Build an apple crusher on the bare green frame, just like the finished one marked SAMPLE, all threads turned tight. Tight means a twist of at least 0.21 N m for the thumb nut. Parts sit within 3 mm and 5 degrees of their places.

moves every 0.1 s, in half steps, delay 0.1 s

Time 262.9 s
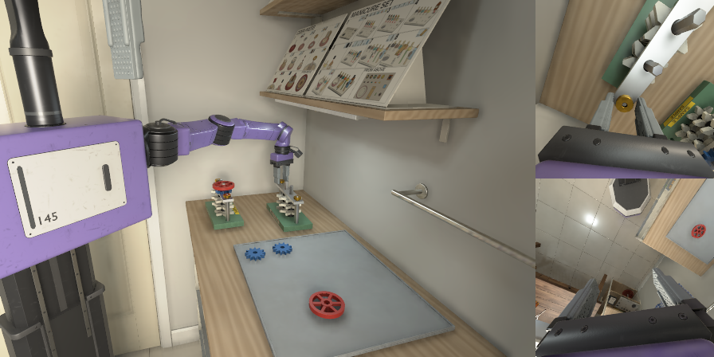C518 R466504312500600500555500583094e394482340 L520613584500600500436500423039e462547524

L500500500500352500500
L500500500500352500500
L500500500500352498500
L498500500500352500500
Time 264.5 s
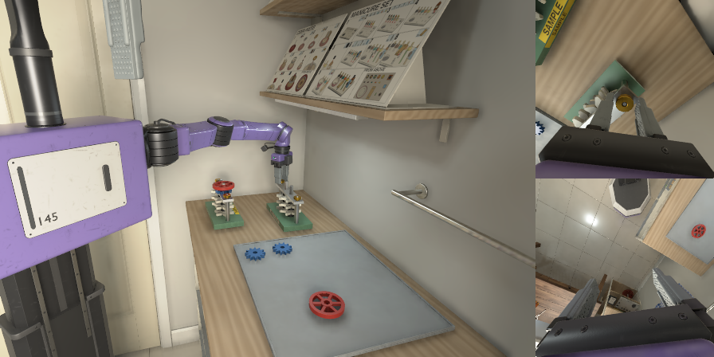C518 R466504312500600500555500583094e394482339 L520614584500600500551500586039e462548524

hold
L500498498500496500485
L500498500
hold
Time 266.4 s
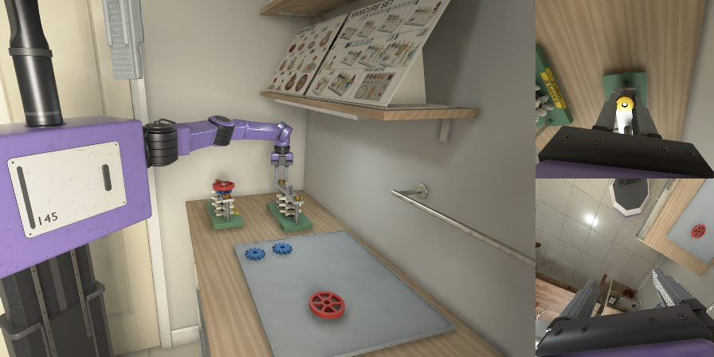C518 R465504312500600500555500583094e394482340 L520614584500600500598500479029e462548524

L500500500500650500500
L500500500500648500500
L500500500500648498500
L500500500500648498500
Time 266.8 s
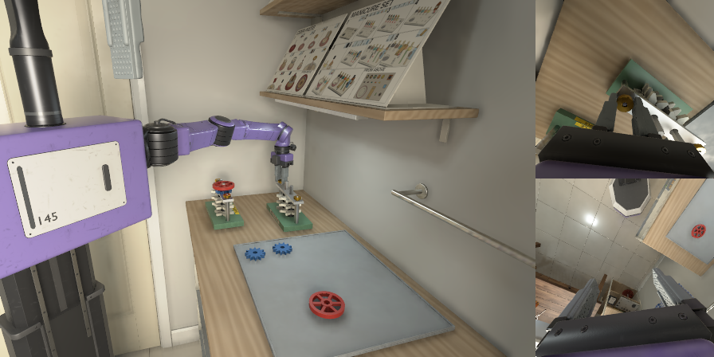C518 R465504312500600500555500583094e394482340 L520614584500600500550500413029e462548524

L500500500500648498500
L500500500500648500500e500494500
L500500500500648500500
L500500498500650500500
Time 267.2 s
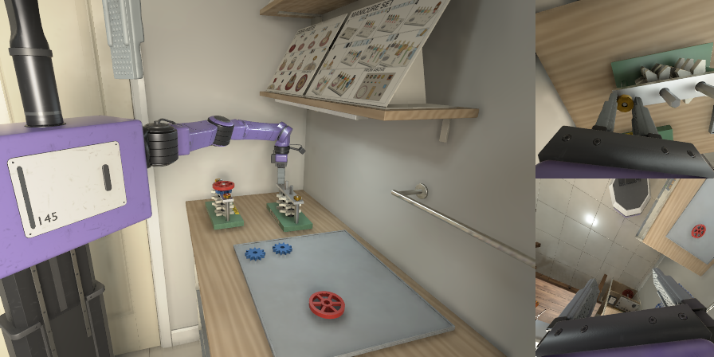C518 R466504312500600500555500583094e394482340 L520614584500600500469500405029e462547524

L500500498500650500500
L500500498500650500500
L500500498500640500500
L500500498500602500500
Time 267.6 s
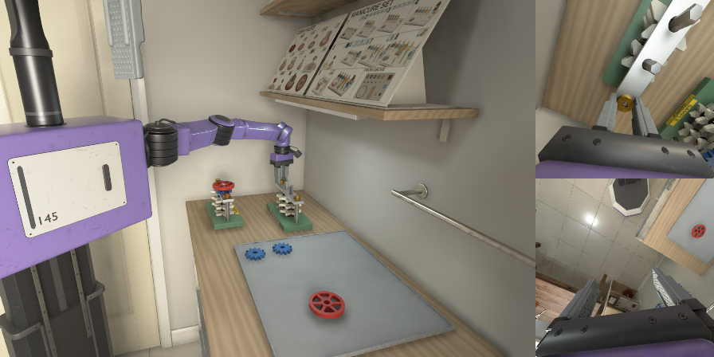C518 R466504312500600500555500583094e394482340 L520614584500600500408500460029e462547524

L500500498500556500510
hold
hold
hold
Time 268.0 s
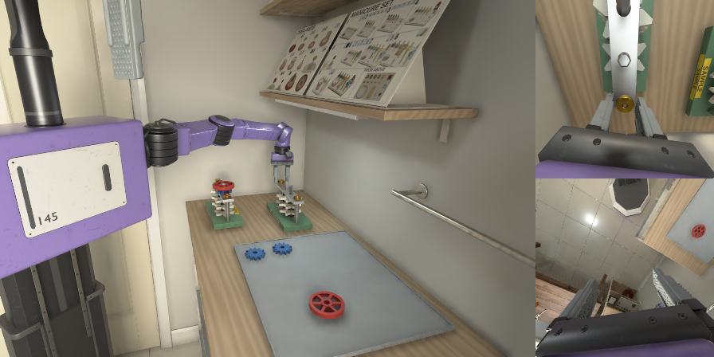C518 R466504312500600500555500583094e394482340 L520614584500600500400500493039e462547524

L500498502500492500500
L500498500500454500500
L500498500500408500500
L498500500500372500500
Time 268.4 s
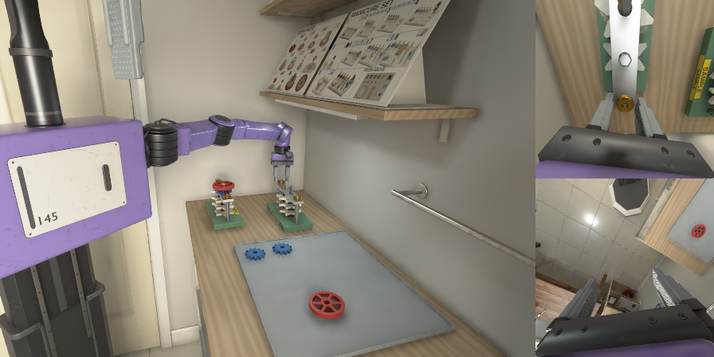C518 R466504312500600500555500583094e394482340 L520614584500600500402500481039e462547524

L498500500500356500500e498496502
L498500500500352500500
L500500500500352500500
L500500500500352500500
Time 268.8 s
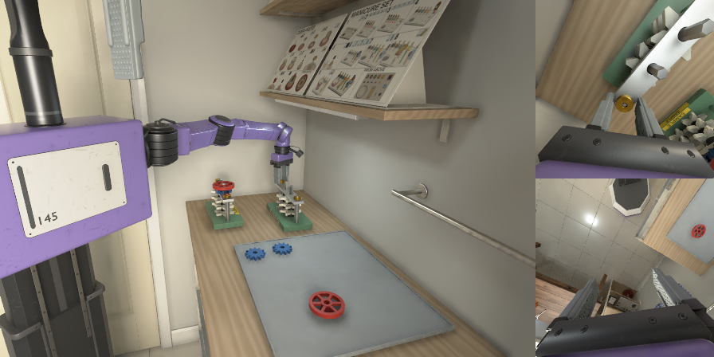C518 R466504312500600500555500583094e393482340 L520614584500600500444500417039e462547524

L500500500500352500500
L500500500500352500500
L500498500500352500500
L500498500502352500500
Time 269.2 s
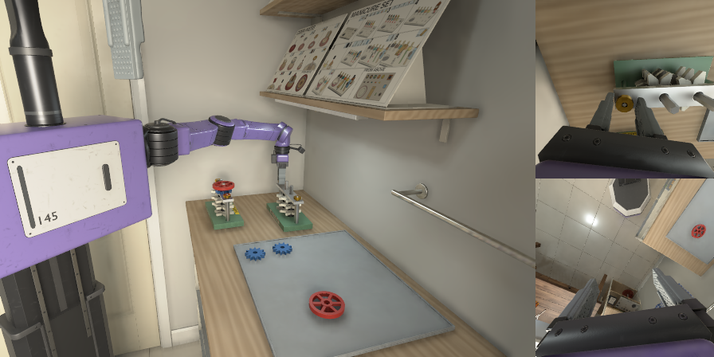C518 R466504312500600500555500583094e393482340 L520614584500600500524500403039e462548524

L500498500500352500500
L500500500500352500500e498496502
L500500500500352500500
L500500500500352502500
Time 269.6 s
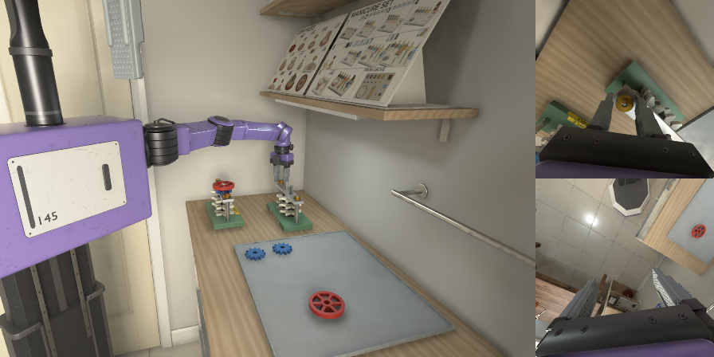C518 R466504312500600500555500583094e394482339 L520614584500600500588500453039e462547524

L500500498500352500500
L500500498500352500500
L498500500500352500500
L498498500500352500500
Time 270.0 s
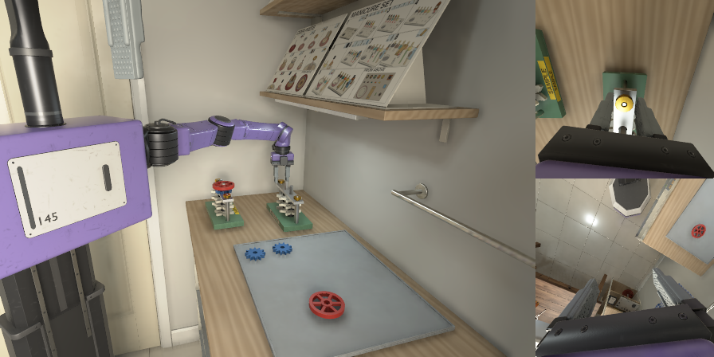C518 R466504312500600500555500583094e394482339 L520614584500600500594500534039e462548524

L498498500500358500500
L500500498500398500500
L500500500500444500500
L500500500500480500500
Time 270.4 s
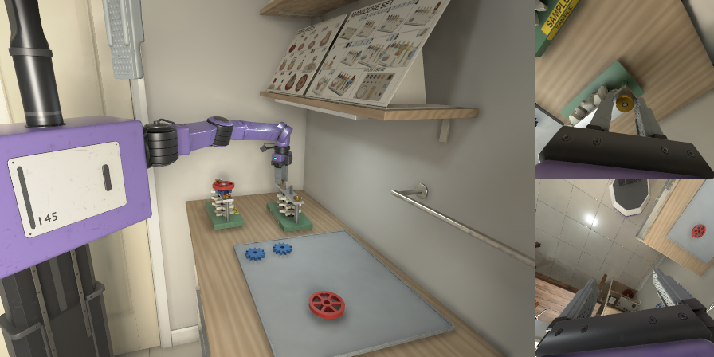C518 R466504312500600500555500583094e394482339 L520614584500600500548500588039e461548525

L500500500500496500485
hold
hold
hold
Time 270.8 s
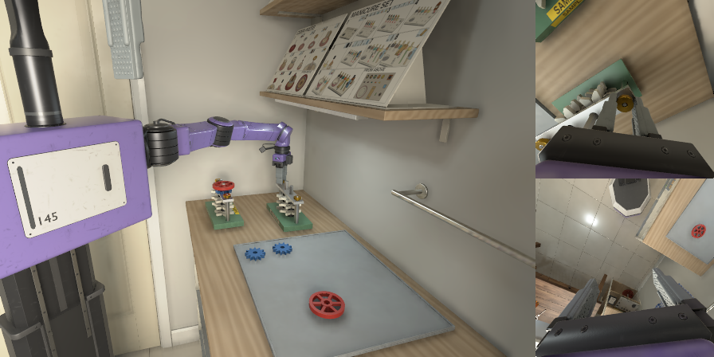C518 R466504312500600500555500583094e394482340 L520614584500600500544500590029e462548525

L500500500500500500493
L500500500500500500504
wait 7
L500500498500546500500
L500500498500592500500
Re500502500 L500500498500632500500e504492498
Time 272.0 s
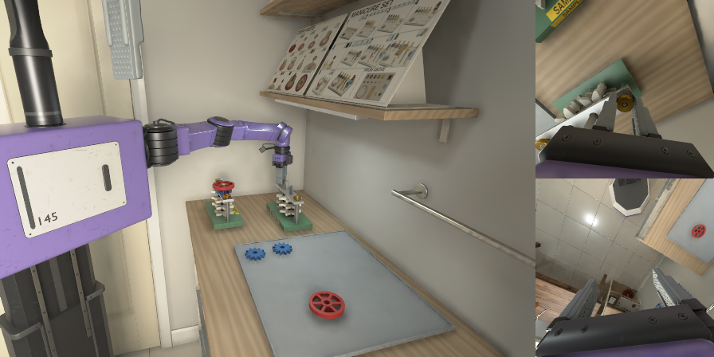C518 R465504312500600500555500583094e394482339 L520614584500600500553500585029e461548525

L500500500500644500500
L500500500500648500500
L500500500500648500500
L500500500500648500500
